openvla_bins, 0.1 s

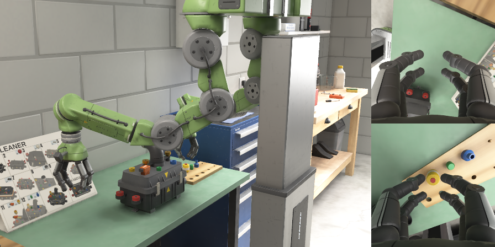R 1 153 2004, -1 97 23, 90 -9 43, 26, tips 19 -21 147, 18 21 147, -18 21 146, -18 -20 147. L -353 200 1346, 0 97 23, -96 -7 28, 32, tips 18 24 146, 18 -24 147, -18 -24 147, -18 24 147. Base. Camera 1480, 1 -97 -23

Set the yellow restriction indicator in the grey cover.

128 136 129 128 128 128 53 128 128 128 128 128 128 128 128 128 128 128 128 128 128 128 128 128 128 65 128 128 128 128 128 128 128 128 128 128 128 128 128 128 128
